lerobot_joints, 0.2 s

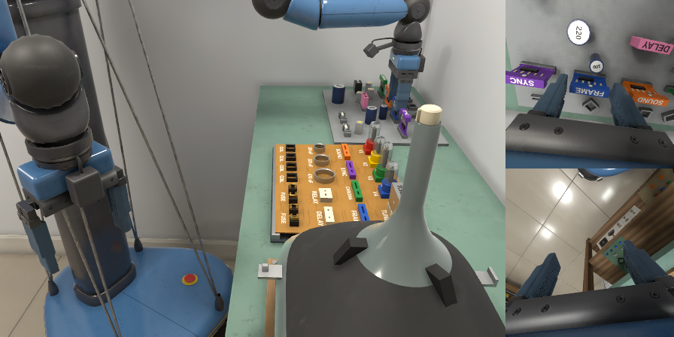R joints 17 -9 121 0 -113 -9, 357 -301 862, 0 0 -100, 14 99 0, 94. L joints 34 30 61 0 -91 -5, 519 516 810, 0 0 -100, -49 87 0, 64. Torso joints 698. Base. Camera 782 -547 1221, -48 72 -51, 84 55 -2
{"right_j1.pos": 17.4, "right_j2.pos": -8.6, "right_j3.pos": 121.1, "right_j4.pos": 0.2, "right_j5.pos": -112.6, "right_j6.pos": -9.0, "right_grip.pos": 100, "left_j1.pos": 34.3, "left_j2.pos": 30.0, "left_j3.pos": 60.9, "left_j4.pos": -0.2, "left_j5.pos": -90.8, "left_j6.pos": -4.8, "left_grip.pos": 68, "t1.pos": 697.9, "forward.pos": 0.0, "left.pos": 0.0, "turn_left.pos": 0.0}

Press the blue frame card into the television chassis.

{"right_j1.pos": 17.4, "right_j2.pos": -8.6, "right_j3.pos": 121.1, "right_j4.pos": 0.2, "right_j5.pos": -112.5, "right_j6.pos": -9.0, "right_grip.pos": 100, "left_j1.pos": 34.3, "left_j2.pos": 30.0, "left_j3.pos": 59.9, "left_j4.pos": -0.2, "left_j5.pos": -89.8, "left_j6.pos": -4.8, "left_grip.pos": 68, "t1.pos": 697.9, "forward.pos": 0.1, "left.pos": 0.0, "turn_left.pos": 0.0}
